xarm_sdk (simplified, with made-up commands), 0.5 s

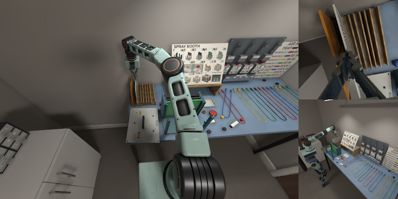R 703 186 191, 11 -3 -99, -1 -100 3, 3. Base. Head -5 49. Camera -2 129 728, 66 -5 -75, -8 -100 0
arm.set_servo_cartesian([703.1, 185.8, 191.0, 178.6, -6.2, -0.2])
arm.set_gripper_position(19)
base.move(0.0, 0.0, 0.0)
head.move(-4.5, 48.6)

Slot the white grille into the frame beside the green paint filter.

arm.set_servo_cartesian([695.5, 185.4, 257.7, 178.6, -6.2, -0.4])
arm.set_gripper_position(1)
base.move(-0.1, -0.1, 0.0)
head.move(-4.4, 48.5)
